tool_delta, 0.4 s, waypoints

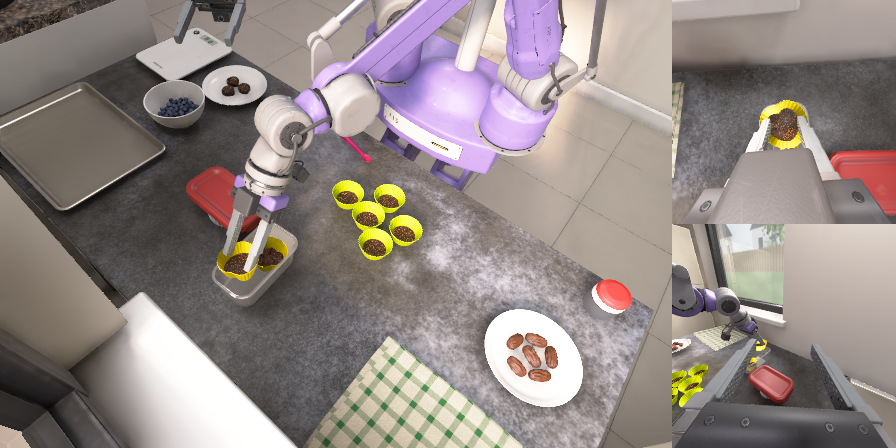R -209 427 706, -8 12 -99, -99 6 9, 80. L -122 611 364, -31 86 -41, -79 0 61, 39. Camera 1480, 5 81 58, 100 -7 0

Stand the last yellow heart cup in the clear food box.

R500500500 L485502527501500499504
